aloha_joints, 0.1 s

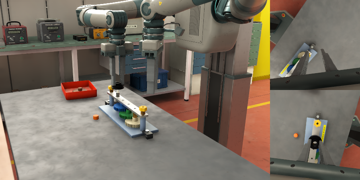R joints 82 21 -90 118 -98 91 7, 475 -21 943, 0 0 -100, -100 0 0, 28. L joints 114 52 -121 129 94 -72 -149, 474 263 994, 1 0 -100, 66 75 0, 43. Torso joints 740. Base. Camera 958 1064 1286, -44 -84 -30, -89 46 0
[1.988, 0.902, -2.108, 2.247, 1.638, -1.255, -2.602, 0.34, 1.434, 0.361, -1.562, 2.057, -1.710, 1.595, 0.126, 0.22, 0.740, 0.000, 0.000, 0.000]

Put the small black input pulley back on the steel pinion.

[1.988, 0.902, -2.108, 2.247, 1.638, -1.254, -2.602, 0.34, 1.408, 0.360, -1.581, 2.050, -1.744, 1.581, 0.123, 0.00, 0.741, 0.000, 0.000, 0.000]
